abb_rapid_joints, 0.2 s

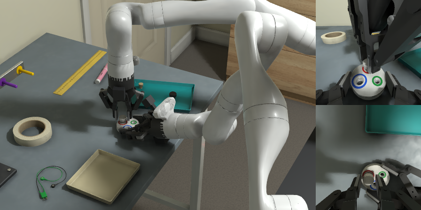R joints 29 65 -9 33 9 82 -98, 653 26 855, 0 0 -100, -90 -44 0, 31. L joints 58 59 14 113 -50 -54 -2, 621 28 821, 93 -1 -36, -1 -100 0, 69. Camera -96 1053 1813, 42 -69 -59, -85 -52 0
T_ROB_R: MoveAbsJ [28.7,64.9,-9.2,33.1,8.6,82.2,-97.8], vmax, fine, tool0;
T_ROB_R: g_MoveTo 30.8;
T_ROB_L: MoveAbsJ [57.7,59.2,14.4,113.2,-50.0,-53.8,-1.6], vmax, fine, tool0;
T_ROB_L: g_MoveTo 69.2;

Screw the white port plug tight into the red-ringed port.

T_ROB_R: MoveAbsJ [27.8,65.2,-13.0,33.1,12.0,82.3,-85.9], vmax, fine, tool0;
T_ROB_L: MoveAbsJ [57.7,59.2,14.4,113.1,-50.0,-53.7,-1.7], vmax, fine, tool0;
T_ROB_L: g_MoveTo 60.4;
